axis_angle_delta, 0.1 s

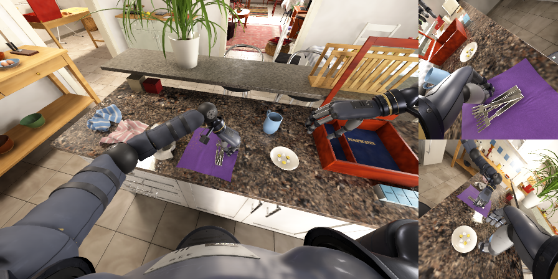R 393 -408 193, 7 19 -98, 35 91 20, 55, tips 15 11 124, 21 82 125, 4 82 125, -13 82 122, -28 84 109. L 457 -127 17, 0 2 -100, 36 93 2, 0, tips 15 -44 124, 23 -50 126, 4 -46 125, -12 -47 122, -28 -49 109. Base. Head -6 52. Camera 125 -8 544, 62 -6 -78, -10 -100 0

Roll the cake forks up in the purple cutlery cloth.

right position: 0.0 0.0 0.0; thumb: 0.0 0.0 0.0; index: 0.0 0.0 0.0; middle: 0.0 0.0 0.0; ring: 0.0 0.0 0.0; little: 0.0 0.0 0.0
left position: 0.0 -0.1 0.2; rotation: 0.88 -0.48 -0.02 0.9; thumb: 0.2 -2.1 -0.9; index: -0.3 1.3 -0.5; middle: 0.0 0.5 -0.3; ring: 0.0 0.0 0.0; little: 0.0 0.0 0.0
base: 0.0 0.0 0.0
